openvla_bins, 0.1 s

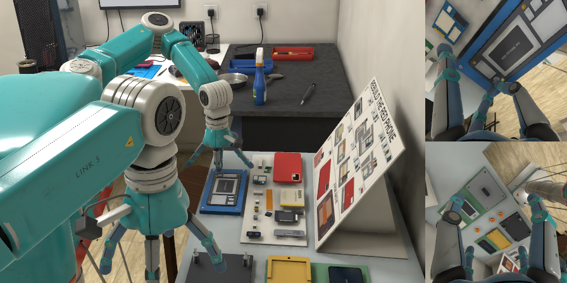R -64 157 589, 5 89 45, 2 -45 89, 126, tips 0 -73 123, 72 0 123, 0 72 123, -72 0 123. L 19 69 1298, 5 89 45, -15 46 -88, 0, tips 0 6 123, 88 0 115, 0 -6 124, -88 0 115. Base. Camera 687, -5 -89 -45

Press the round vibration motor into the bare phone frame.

128 128 128 128 128 128 255 128 128 128 128 128 128 128 128 128 128 128 128 128 131 129 128 128 128 0 128 128 128 128 128 128 128 128 128 128 128 128 128 128 128
